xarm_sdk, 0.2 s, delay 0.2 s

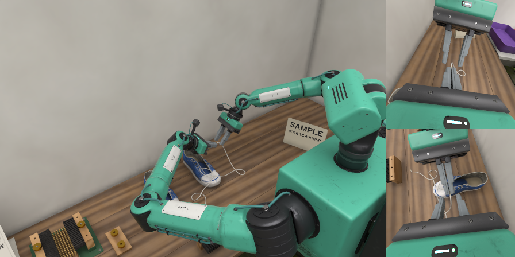R 657 -78 184, 5 58 -82, 100 -7 2, 30. L 660 -45 174, -4 -87 -49, -100 4 0, 2. Base. Camera -200 650 1073, 67 -46 -59, -58 -81 -3
right.set_servo_cartesian([657.0, -78.0, 184.4, 178.8, -35.4, 86.9])
right.set_gripper_position(229)
left.set_servo_cartesian([659.7, -44.9, 174.3, 179.9, -60.7, -92.3])
left.set_gripper_position(13)
base.move(0.0, 0.0, 0.0)

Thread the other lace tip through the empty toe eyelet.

right.set_servo_cartesian([657.1, -78.4, 180.5, 179.1, -44.7, 87.7])
left.set_servo_cartesian([659.7, -44.7, 174.2, 180.1, -60.7, -92.4])
left.set_gripper_position(0)
base.move(0.0, -0.1, 0.0)
